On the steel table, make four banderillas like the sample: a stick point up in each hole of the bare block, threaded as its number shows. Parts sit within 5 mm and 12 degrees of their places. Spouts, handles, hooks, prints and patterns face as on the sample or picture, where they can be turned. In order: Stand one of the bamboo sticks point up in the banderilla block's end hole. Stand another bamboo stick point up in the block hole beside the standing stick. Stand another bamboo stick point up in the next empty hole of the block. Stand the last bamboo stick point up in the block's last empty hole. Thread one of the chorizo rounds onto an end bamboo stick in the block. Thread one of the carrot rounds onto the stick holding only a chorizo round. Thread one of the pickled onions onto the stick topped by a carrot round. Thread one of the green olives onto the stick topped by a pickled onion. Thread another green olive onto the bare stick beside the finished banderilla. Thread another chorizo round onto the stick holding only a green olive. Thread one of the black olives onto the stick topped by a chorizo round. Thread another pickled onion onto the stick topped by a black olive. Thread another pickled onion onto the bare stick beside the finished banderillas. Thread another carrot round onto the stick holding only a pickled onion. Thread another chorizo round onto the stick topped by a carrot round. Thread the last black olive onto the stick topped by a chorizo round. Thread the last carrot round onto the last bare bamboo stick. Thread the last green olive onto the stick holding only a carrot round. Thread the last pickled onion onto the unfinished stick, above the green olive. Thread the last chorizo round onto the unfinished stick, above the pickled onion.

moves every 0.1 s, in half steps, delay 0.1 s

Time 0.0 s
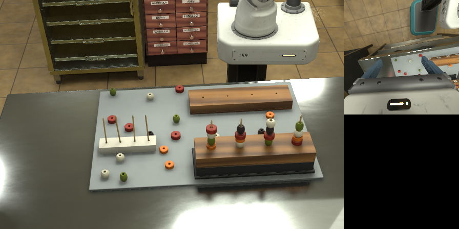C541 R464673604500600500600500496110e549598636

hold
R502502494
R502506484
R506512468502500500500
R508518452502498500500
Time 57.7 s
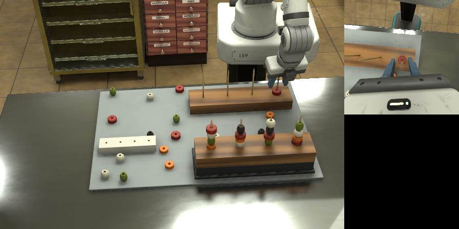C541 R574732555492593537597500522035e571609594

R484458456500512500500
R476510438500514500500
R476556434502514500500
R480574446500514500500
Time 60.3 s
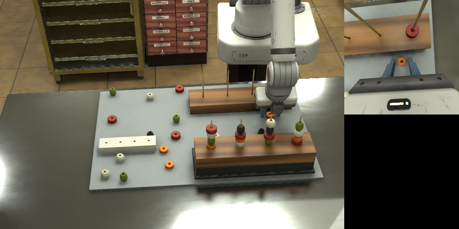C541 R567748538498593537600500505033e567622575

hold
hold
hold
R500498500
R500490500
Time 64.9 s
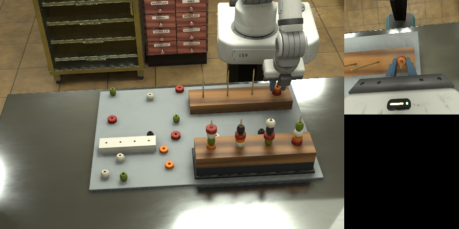C541 R574737555498593538600500505023e570611591

hold
hold
hold
R500506500
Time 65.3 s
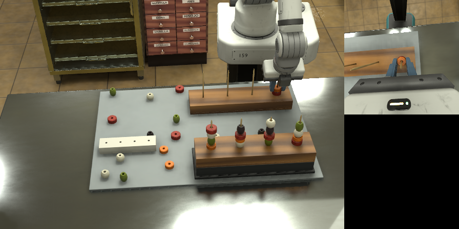C541 R574737555498593538600500505023e570611590

R500500502498500500510
hold
hold
hold
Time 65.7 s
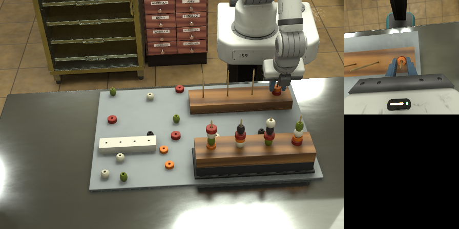C541 R574738555498593537600500505030e570610591

R500496498
R500482502
R500466506
R498458512
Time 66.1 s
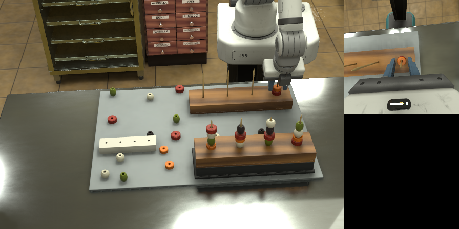C541 R574736555498593537600500505033e570610592

R498462514
R498476510
hold
R500500502
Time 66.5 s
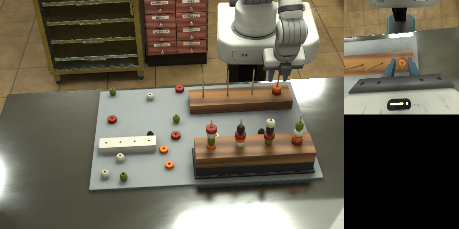C541 R574729558498593537600500505033e569606598

R500502500502500502476
hold
R500500500
hold
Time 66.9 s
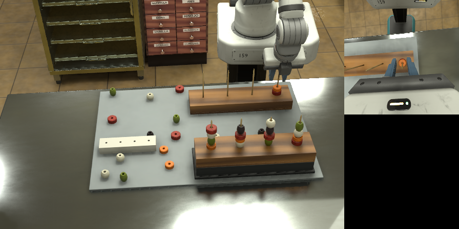C541 R574729558498593537600501505023e569607598

hold
hold
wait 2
R500510500
R500520500
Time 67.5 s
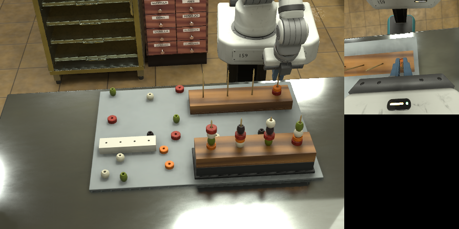C541 R574729558498593537600501505008e569607598

R500528500
R500528500
R500524502
R500516500
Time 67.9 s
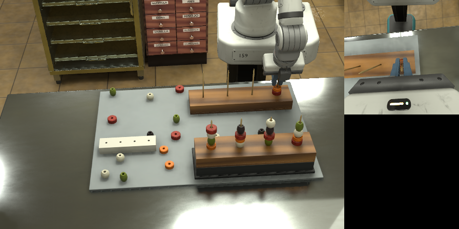C541 R574734558498593538600501505008e570608595

R500514500
hold
hold
R500504500
R500496500500500498515
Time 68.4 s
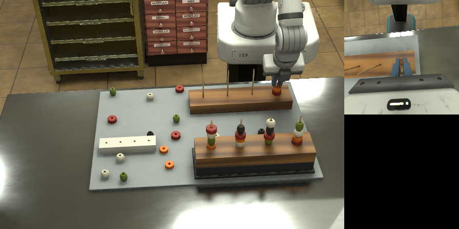C541 R574735558498593538600501505008e570609594

R500490502
R500484502
R500478500
R500470500
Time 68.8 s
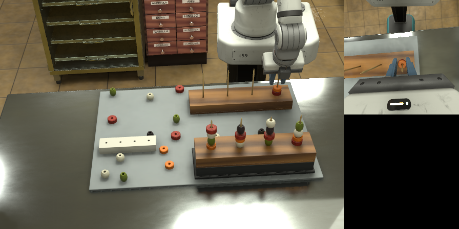C541 R574732558499593538600500505023e569608596

R500454500
R498436500
R494414500
R486398500
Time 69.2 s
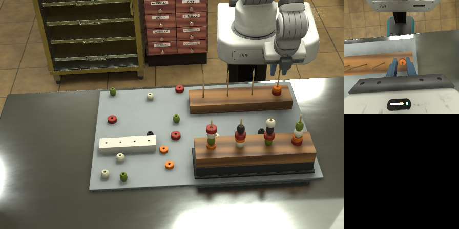C541 R574722558498593537600500505023e569605602

R476390502
R466390502
R448398502
R428410502
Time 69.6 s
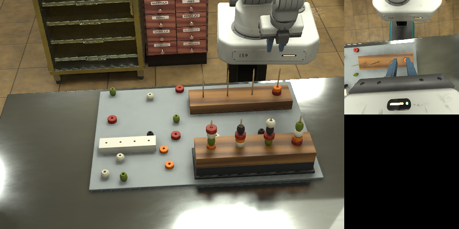C541 R568701558499593537600500505023e567600615

R406436504
R392462504500500502509
R386494504
R384516504
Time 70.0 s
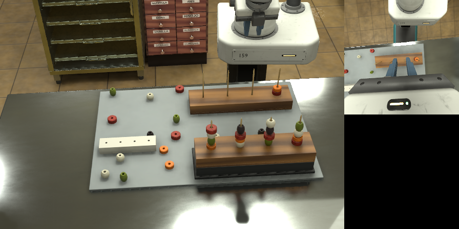C541 R550689559498593537600500505023e563598621

R386536506
R390546504
R394556504
R396562504
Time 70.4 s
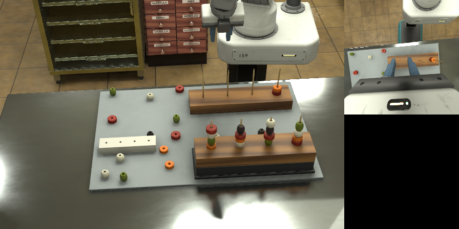C541 R528696560499593537600500505032e557600617

R398570504
R402572504
R404576502
R406578502
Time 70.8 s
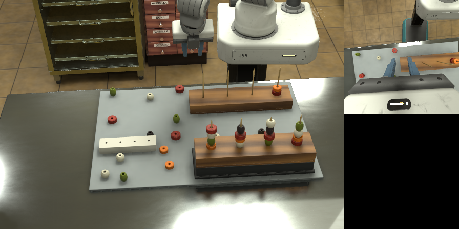C541 R508709561499593537600500505032e548604608

R410582504
R412584504
R418584504
R424582502
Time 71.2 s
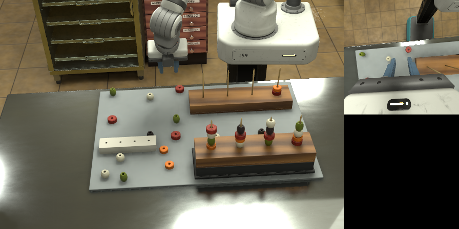C541 R490725561498593537600500505032e535611599

R436572502
R450560502
R468542500
R482530500
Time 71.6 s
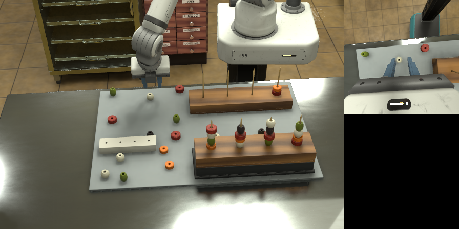C541 R478738562498593537600500505032e524620593

R492514500
hold
R500500500
hold
hold
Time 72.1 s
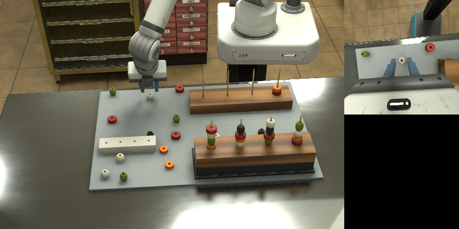C541 R477741562498593537600500505032e521623591

hold
R500506500
R500514500
R500524500
R500528502
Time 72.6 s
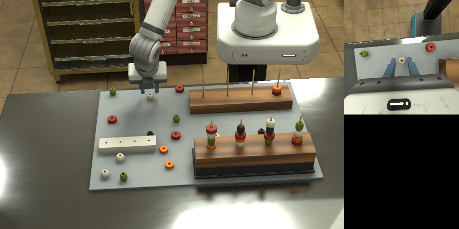C541 R477743562498593537600500505032e521623591

R500528502
R500522500
R500514500
R500508500
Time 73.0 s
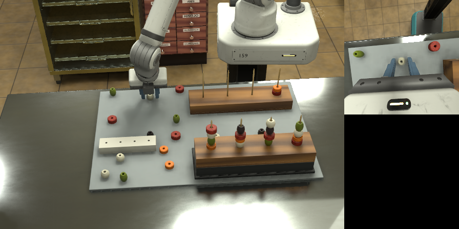C541 R476748562498593537600500505032e519626589

hold
hold
R500500500500500500497
hold
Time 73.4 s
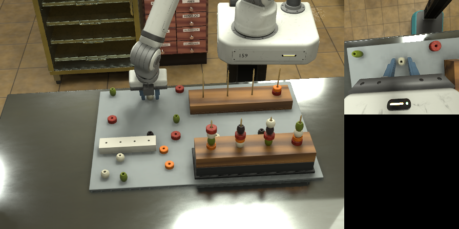C541 R476749562498593537600500505032e519627588

R500500500500500500497
hold
R500500500500500500497
hold
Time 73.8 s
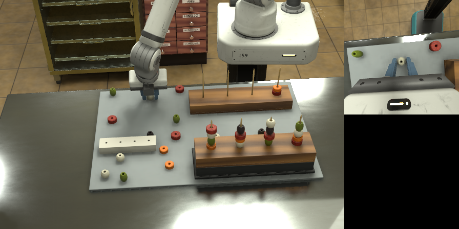C541 R476749562498593537600500505023e519627588

R500500500500500500497
hold
R500498500
R500488500500500500497
R500474500
R504454500500500500497
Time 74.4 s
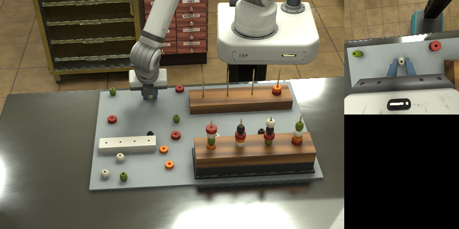C541 R476748562498593537600500505021e519626588

R510438500
R526420496
R544410494
R566410492
